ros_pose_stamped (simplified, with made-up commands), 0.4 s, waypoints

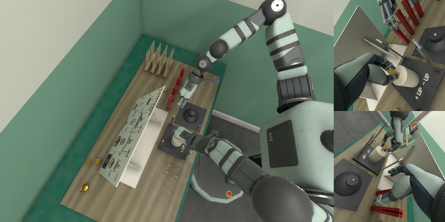R 440 -209 161, 0 -1 -100, 48 88 0, 78, tips 13 -6 104, 20 84 105, 6 85 105, -8 34 55. L 442 -33 132, 2 -3 -100, -83 56 -3, 10, tips 14 -28 104, 20 -50 105, 4 -51 104, -8 -37 46. Base. Camera 540 168 880, -2 -39 -92, -99 -14 8
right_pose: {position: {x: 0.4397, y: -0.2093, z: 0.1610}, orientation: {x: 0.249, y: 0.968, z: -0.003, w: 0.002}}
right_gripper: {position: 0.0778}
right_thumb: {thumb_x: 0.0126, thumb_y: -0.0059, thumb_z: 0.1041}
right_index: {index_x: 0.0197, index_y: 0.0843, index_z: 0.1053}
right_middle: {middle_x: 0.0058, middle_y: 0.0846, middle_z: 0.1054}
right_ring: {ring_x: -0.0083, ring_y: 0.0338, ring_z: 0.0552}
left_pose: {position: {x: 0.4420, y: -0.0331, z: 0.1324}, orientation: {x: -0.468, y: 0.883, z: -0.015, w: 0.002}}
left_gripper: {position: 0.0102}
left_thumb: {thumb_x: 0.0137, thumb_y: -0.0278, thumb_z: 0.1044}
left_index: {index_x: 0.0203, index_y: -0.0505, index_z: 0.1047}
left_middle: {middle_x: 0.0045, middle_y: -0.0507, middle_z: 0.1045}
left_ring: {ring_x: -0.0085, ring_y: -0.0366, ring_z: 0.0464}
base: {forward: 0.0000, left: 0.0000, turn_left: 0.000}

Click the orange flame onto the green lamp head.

right_pose: {position: {x: 0.4404, y: -0.2094, z: 0.1605}, orientation: {x: 0.249, y: 0.968, z: -0.003, w: 0.002}}
right_gripper: {position: 0.0781}
right_thumb: {thumb_x: 0.0126, thumb_y: -0.0068, thumb_z: 0.1043}
right_index: {index_x: 0.0201, index_y: 0.0840, index_z: 0.1052}
right_middle: {middle_x: 0.0058, middle_y: 0.0848, middle_z: 0.1054}
right_ring: {ring_x: -0.0083, ring_y: 0.0340, ring_z: 0.0551}
left_pose: {position: {x: 0.4411, y: -0.0317, z: 0.1192}, orientation: {x: -0.468, y: 0.884, z: -0.009, w: 0.001}}
left_gripper: {position: 0.0000}
left_thumb: {thumb_x: 0.0146, thumb_y: -0.0498, thumb_z: 0.0954}
left_index: {index_x: 0.0183, index_y: -0.0417, index_z: 0.1019}
left_middle: {middle_x: 0.0044, middle_y: -0.0417, middle_z: 0.1004}
left_ring: {ring_x: -0.0085, ring_y: -0.0362, ring_z: 0.0468}
base: {forward: 0.0000, left: 0.0001, turn_left: 0.000}
